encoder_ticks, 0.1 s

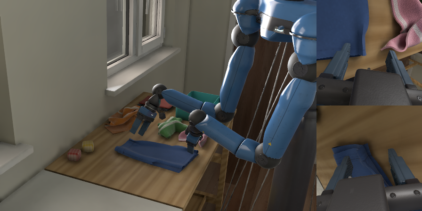R joints 34 2 104 24 -85 18, 496 -385 54, 50 15 -85, -63 -61 -48, 70. L joints -55 6 99 27 -84 13, 261 -218 53, -19 -52 -83, -64 -58 50, 70. Torso joints 651. Base. Camera 830 1204 875, -24 -89 -39, -97 24 4
2433,2070,3227,2322,1086,2254,70,1422,2111,3170,2356,1090,2195,70,651,0,0,2048

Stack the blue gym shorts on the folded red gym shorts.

2475,2067,3260,2330,1040,2226,70,1420,2112,3188,2371,1081,2208,70,651,0,0,2048
